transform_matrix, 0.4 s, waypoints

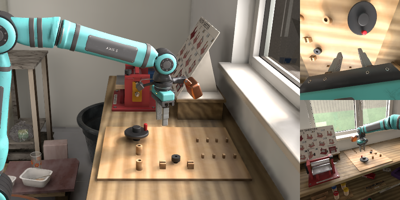R 588 348 890, 0 1 -100, -65 76 0, 48. Base. Camera 994 -902 1459, -32 88 -35, 94 35 2
matrix: -0.758 -0.653 0.004 0.588 -0.653 0.758 0.006 0.348 -0.007 0.002 -1.000 0.890; gripper: 0.048
base: 0.000 0.000 0.000

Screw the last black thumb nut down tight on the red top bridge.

matrix: -0.345 -0.939 0.007 0.657 -0.939 0.345 0.001 0.271 -0.003 -0.007 -1.000 0.859
